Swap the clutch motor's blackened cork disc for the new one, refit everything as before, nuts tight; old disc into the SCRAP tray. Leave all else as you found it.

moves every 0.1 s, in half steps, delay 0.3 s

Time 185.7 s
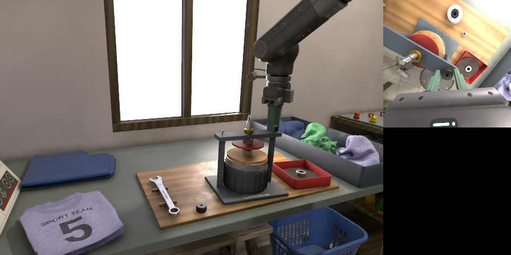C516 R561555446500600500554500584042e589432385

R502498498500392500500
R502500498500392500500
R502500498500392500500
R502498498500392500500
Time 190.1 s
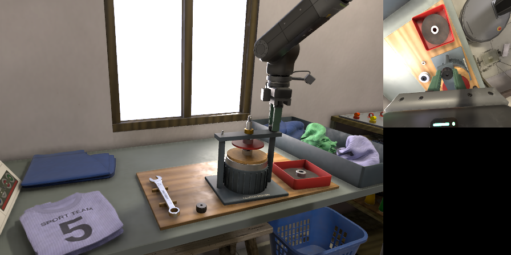C516 R562555446500600500478500402028e589432385

R500498500500608498500
R500498500500608498500
R500498500500608498500
R500498500500608498500
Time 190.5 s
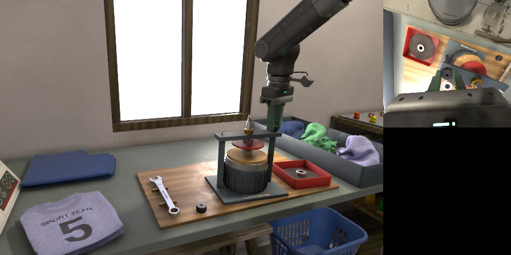C516 R562555446500600500419500441028e589432385

R500498500500608498500
R500498500500610498500
R500498500500610500500
R500498500500608500500
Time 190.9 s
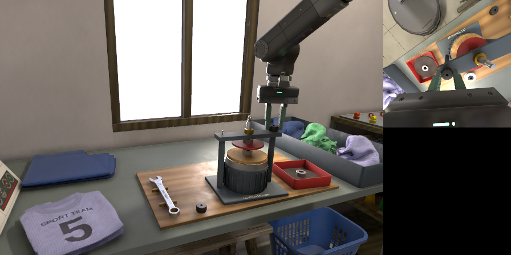C516 R562555446500600500404500529028e589432385

R500498498500608500500
R500498498500608500500
R500498498498608500500
R500498498498608500500
